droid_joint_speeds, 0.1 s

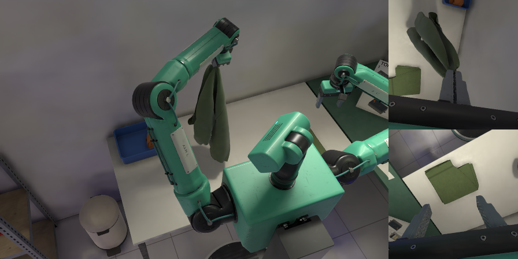R joints 132 85 -103 130 -68 110 -117, 362 -405 543, 0 -1 -100, 26 96 -1, 77. L joints 148 12 -121 87 -50 76 -31, 580 19 713, 34 1 -94, 94 1 34, 2. Torso joints 827. Base. Camera -357 417 1650, 57 -19 -80, -32 -95 -1

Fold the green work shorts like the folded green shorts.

[0.00, 0.00, 0.00, 0.00, 0.00, 0.00, 0.00, 0.30, 0.00, 0.00, 0.00, 0.00, 0.00, 0.00, 0.00, 1.00, 0.000, 0.000, 0.000, 0.00]
